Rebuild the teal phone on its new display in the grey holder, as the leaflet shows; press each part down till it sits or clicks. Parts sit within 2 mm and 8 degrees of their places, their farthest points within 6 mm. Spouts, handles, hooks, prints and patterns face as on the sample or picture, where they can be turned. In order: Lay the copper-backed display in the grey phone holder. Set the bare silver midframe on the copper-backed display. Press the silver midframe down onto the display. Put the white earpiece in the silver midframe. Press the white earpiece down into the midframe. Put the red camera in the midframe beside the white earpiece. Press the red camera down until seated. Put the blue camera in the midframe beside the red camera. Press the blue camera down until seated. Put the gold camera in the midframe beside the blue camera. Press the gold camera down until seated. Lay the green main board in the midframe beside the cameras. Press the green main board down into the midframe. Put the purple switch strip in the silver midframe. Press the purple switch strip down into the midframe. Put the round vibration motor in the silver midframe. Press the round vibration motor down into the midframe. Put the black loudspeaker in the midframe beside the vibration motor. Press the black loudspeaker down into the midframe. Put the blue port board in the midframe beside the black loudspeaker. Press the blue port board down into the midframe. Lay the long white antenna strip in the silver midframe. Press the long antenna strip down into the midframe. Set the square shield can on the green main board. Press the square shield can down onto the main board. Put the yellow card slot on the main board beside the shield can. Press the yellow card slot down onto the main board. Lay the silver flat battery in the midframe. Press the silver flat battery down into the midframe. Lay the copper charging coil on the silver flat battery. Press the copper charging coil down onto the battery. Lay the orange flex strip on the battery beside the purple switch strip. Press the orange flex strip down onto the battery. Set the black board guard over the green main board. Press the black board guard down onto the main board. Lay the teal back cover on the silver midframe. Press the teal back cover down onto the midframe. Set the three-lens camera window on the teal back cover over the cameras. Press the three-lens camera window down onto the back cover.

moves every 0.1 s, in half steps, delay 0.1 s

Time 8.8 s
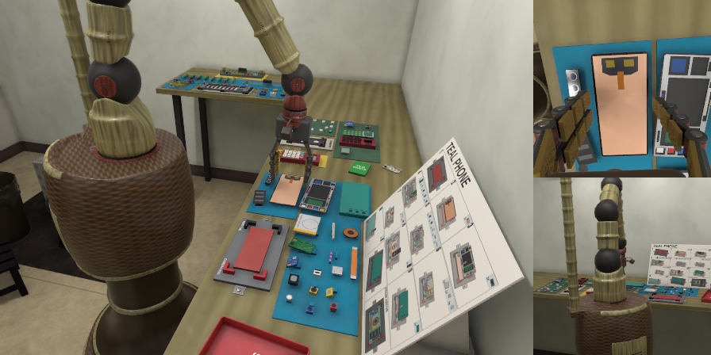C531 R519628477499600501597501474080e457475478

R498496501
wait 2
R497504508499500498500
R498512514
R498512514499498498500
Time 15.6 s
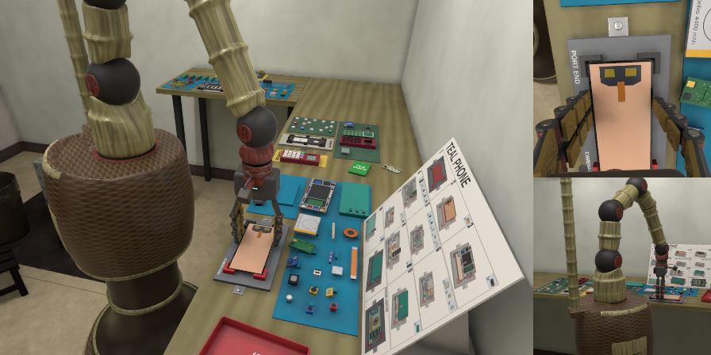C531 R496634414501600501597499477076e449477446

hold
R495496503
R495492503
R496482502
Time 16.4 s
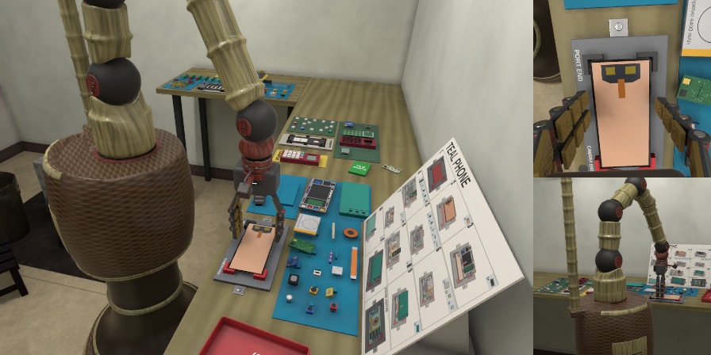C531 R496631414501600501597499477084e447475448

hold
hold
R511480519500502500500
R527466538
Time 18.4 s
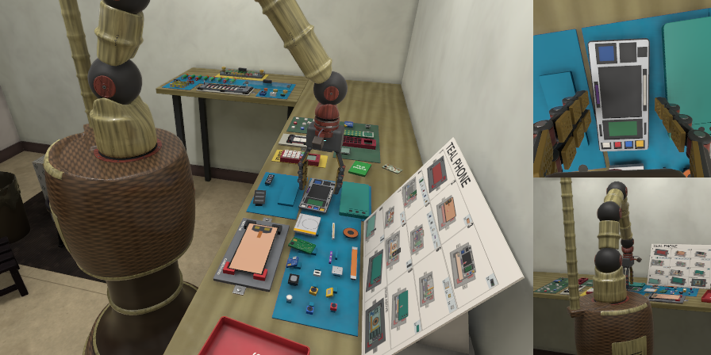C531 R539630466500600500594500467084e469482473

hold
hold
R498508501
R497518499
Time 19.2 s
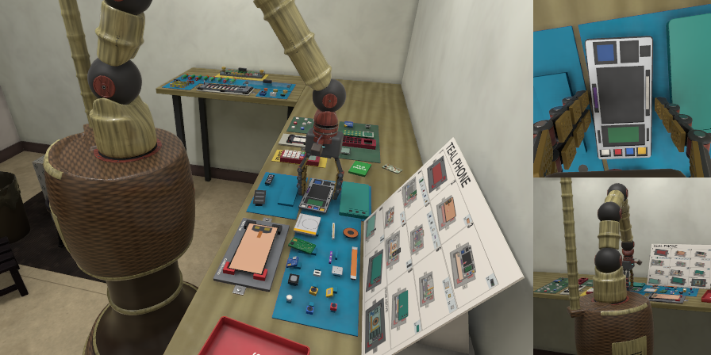C531 R539635466500600500595500467084e471484472

R498496501
hold
hold
R498496501500500500490
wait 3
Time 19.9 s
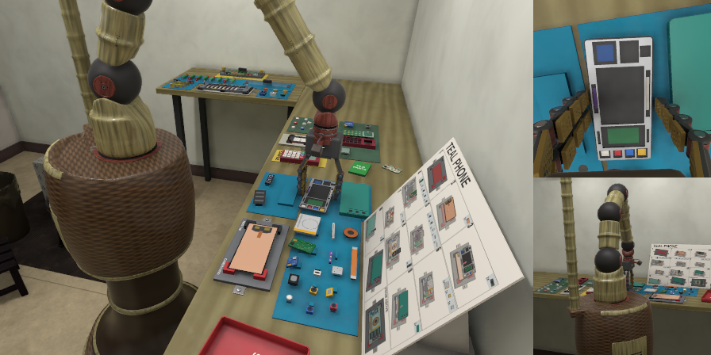C531 R539635466500600500595500467084e472485472

hold
hold
hold
hold
R496484500
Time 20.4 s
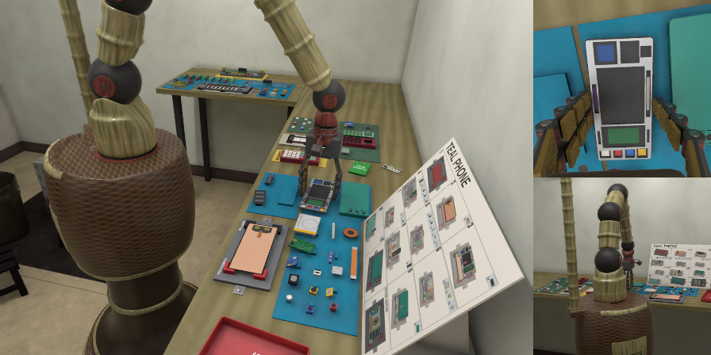C531 R539635466500600500595500467077e472485472

R495462498
R482446480500498500500
R462448452500496500500
R441466426
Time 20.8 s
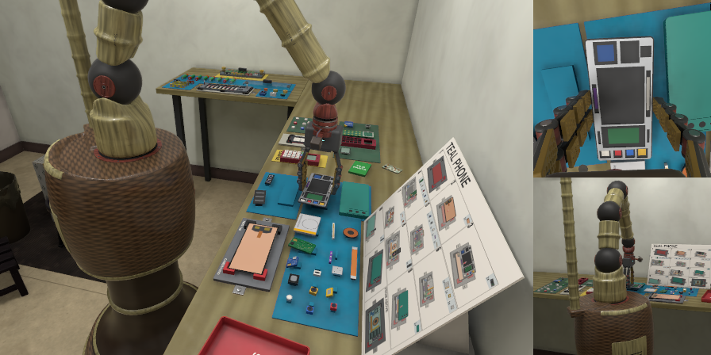C531 R537628463500600500595500468077e468481472

R430482411501496502500
R424494405499496503500
R424498405498494501500
R424498405
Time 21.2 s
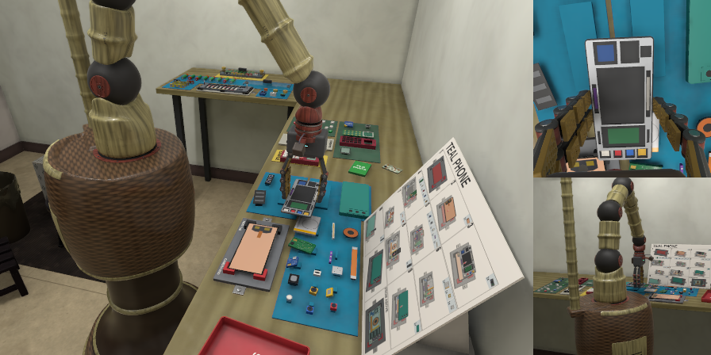C531 R525625448500600501596500471077e459476464

R422496404498496501500
R422496404498496501500
R424498403498494501500
R428500408
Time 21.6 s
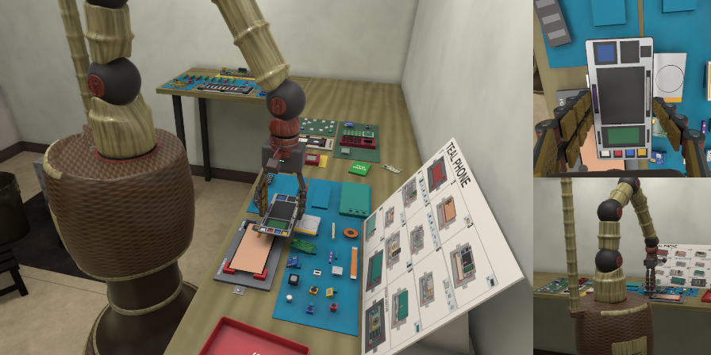C531 R508625426501600501597500474077e451474456

R433506414498496501500
R446516432
R460530452496498502500
R477530473
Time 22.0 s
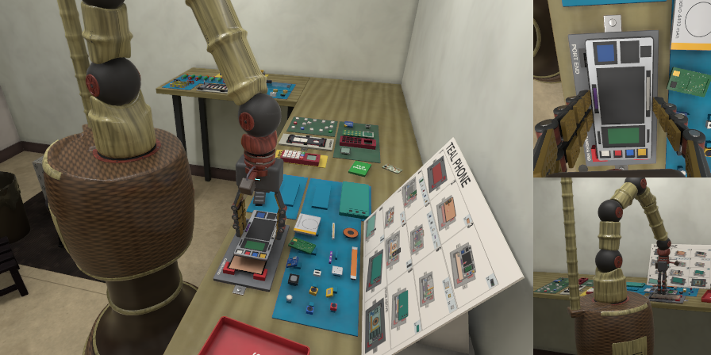C531 R496627411501600501597500476077e445474448

hold
hold
R498496501
hold
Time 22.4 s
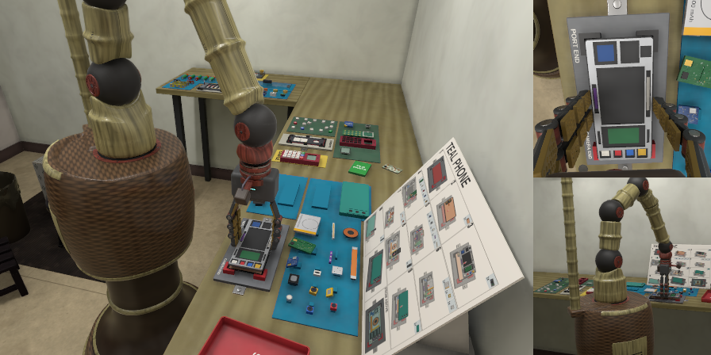C531 R495631408500600500597500477077e447476445

hold
hold
R498502501500500500490
R498508501
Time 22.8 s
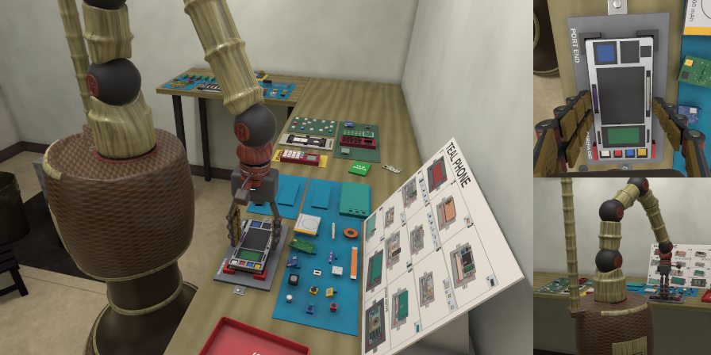C531 R495631408500600500597500477077e447476445

R498510501
R498508501
R498508501
R498514501
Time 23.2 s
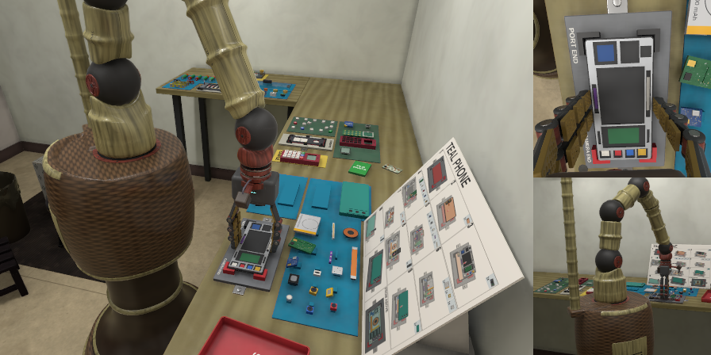C531 R495633408499600500597501477077e448477444

R498520501
R498522501
R498518501
R498512501
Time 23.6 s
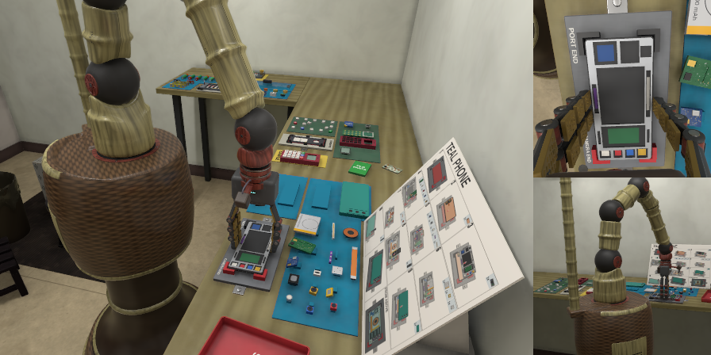C531 R495633408499600500597500477077e449477444

hold
hold
R498504501500500500510
R498500501500500500507
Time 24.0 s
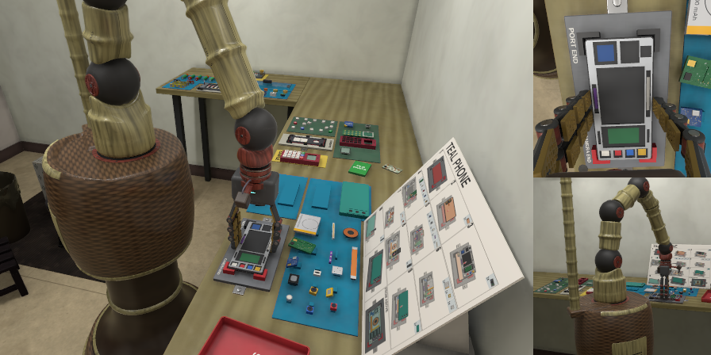C531 R495633408499600500597501477076e448477444

R498498501
hold
hold
R496494500
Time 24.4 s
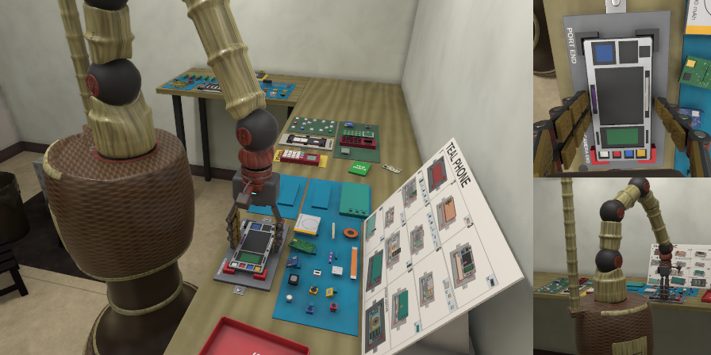C531 R495633408499600500597501477084e448477444

R496484500
R498478501
R498480501
hold
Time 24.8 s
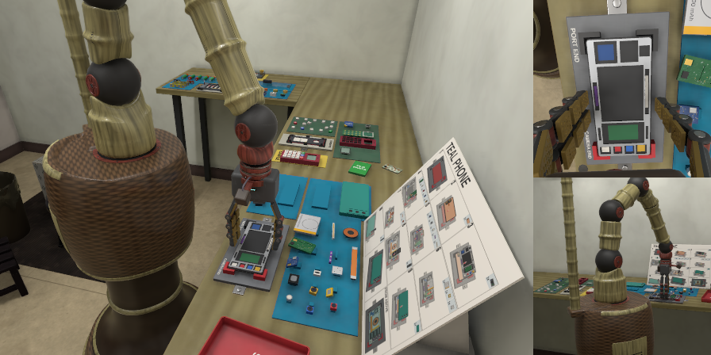C531 R495631408499600500597501477084e447476445

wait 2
R498498501500500500460
R498496501500500500460
R498496501500500500460
hold
R496498502
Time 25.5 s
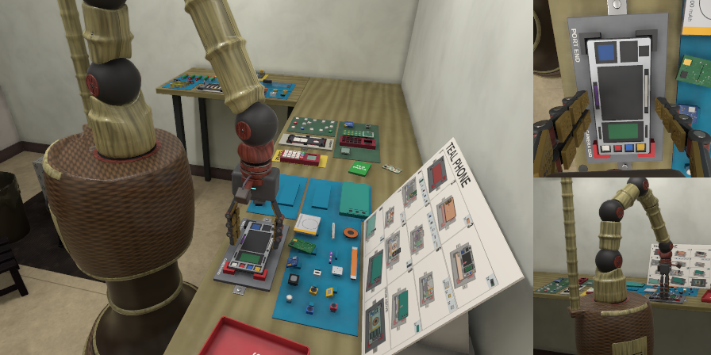C531 R495630408499600500597501477084e447476445

R496498502500500500460
R496498502500500500460
R498496501500500500460
R498496501500500500460
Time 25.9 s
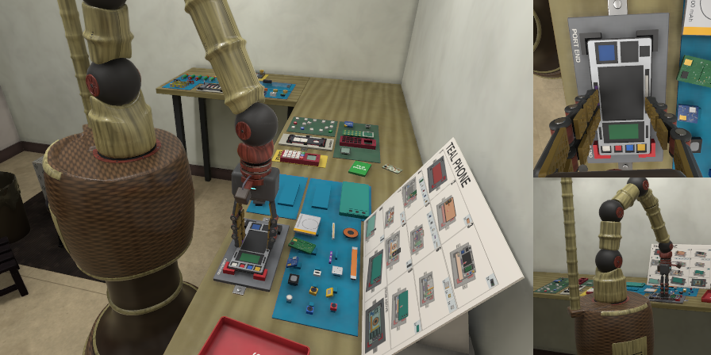C531 R495630408499600500597501477055e447476445

R498496501500500500460
R498498501500500500463
hold
hold
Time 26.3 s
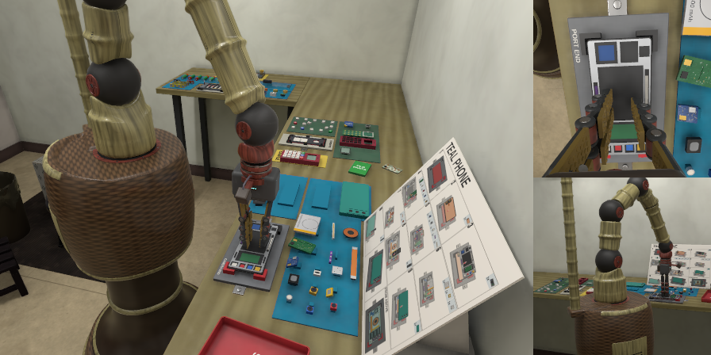C531 R495630408499600500597501477019e447476445

hold
hold
hold
R496498500
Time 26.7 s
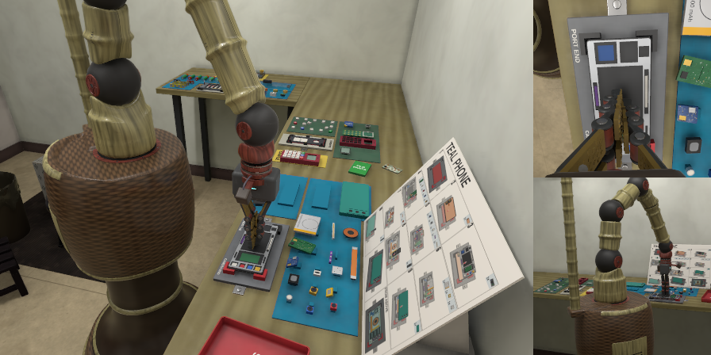C531 R495630408499600500597501477000e447476445

R496502500501500497500
R496504502
R498506501
R496514502
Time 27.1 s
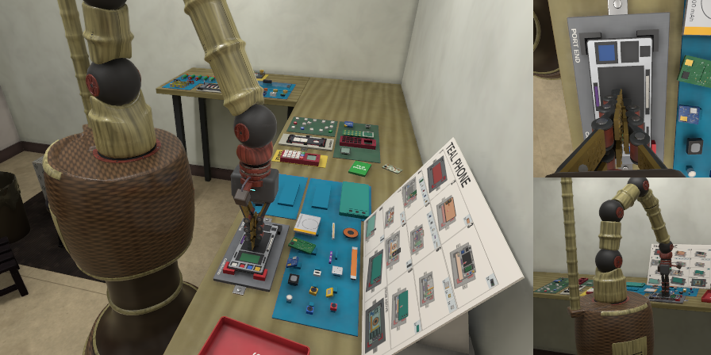C531 R494631408500600501597500477000e447476444

R493526503
R489536505
R488546508
R488546508
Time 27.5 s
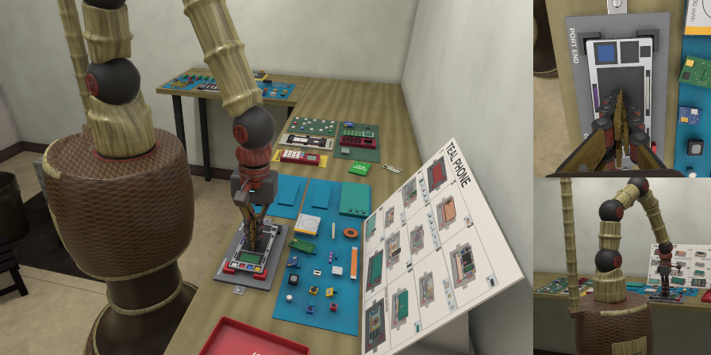C531 R495632408501600500597499477000e448477444

R489542505
R493528503
R496510502
R498500501
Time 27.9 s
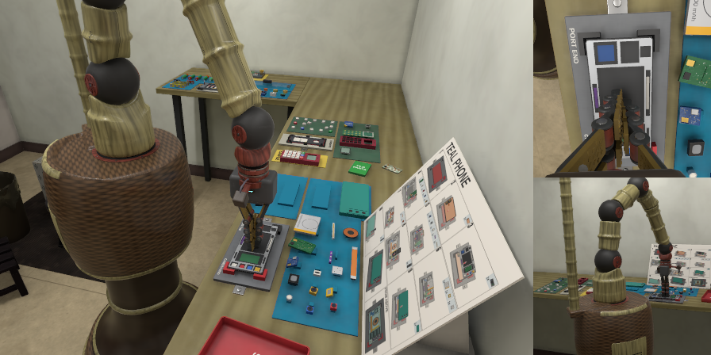C531 R494632408501600500597499477000e448477444

R498498501
hold
hold
R510476493499500498515
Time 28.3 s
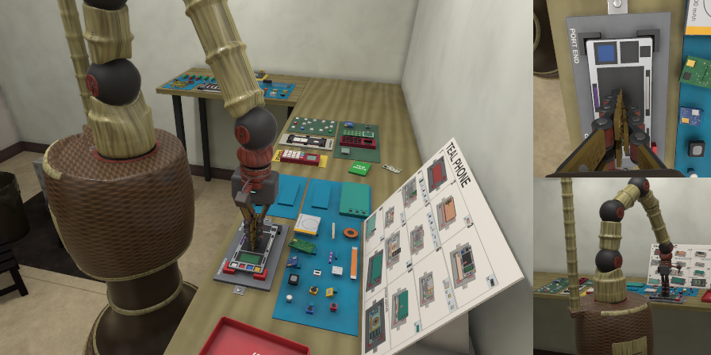C531 R495632408499600501597501477000e447477444

R528458485
R560458467499502498500
R578478459
R596492450500504500500
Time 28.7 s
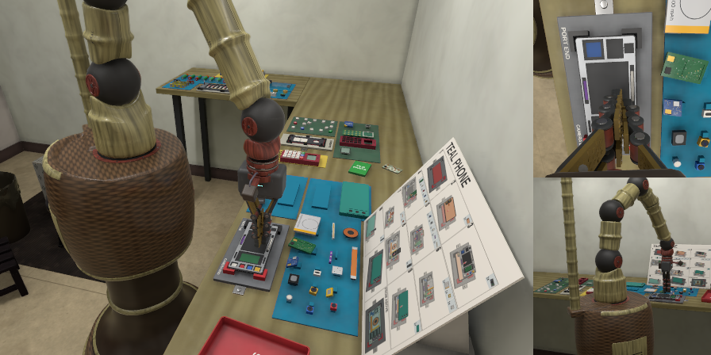C531 R500627405500600500597500476000e448476444

R598498450
R589500454500504500500
R576504460
R556514469499502498500
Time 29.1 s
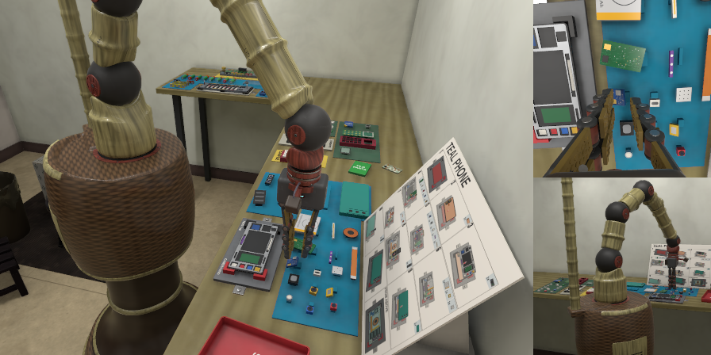C531 R520627395499600501597501474021e459483438

R539522479
R517516490
R505504497
hold
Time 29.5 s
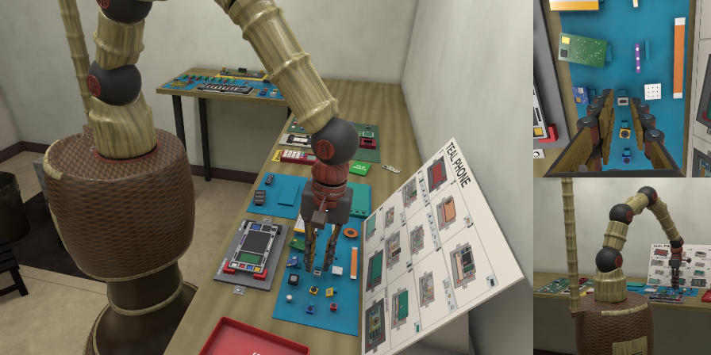C531 R529631390499600501596501473021e466490434

hold
hold
R497508499
R496518500
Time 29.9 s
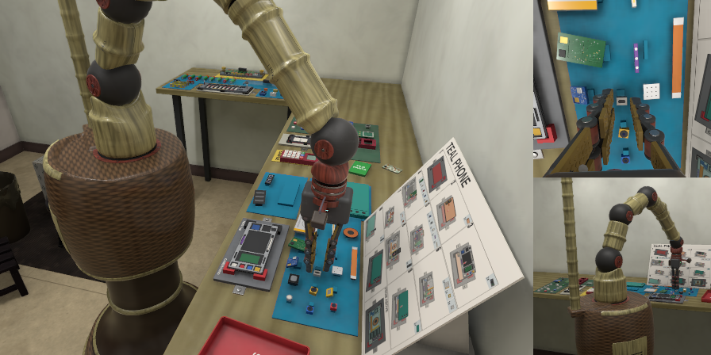C531 R529631390500600500596500473021e465490434

R496522500
R496518500499502498500
hold
hold
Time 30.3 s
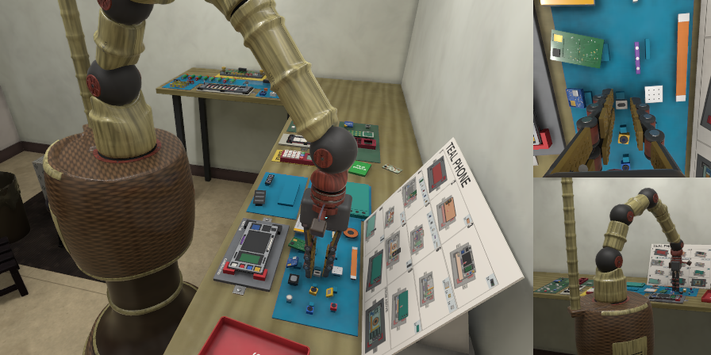C531 R529635390500600500596500473021e467492433

hold
hold
R498498501
R498498501500500500489
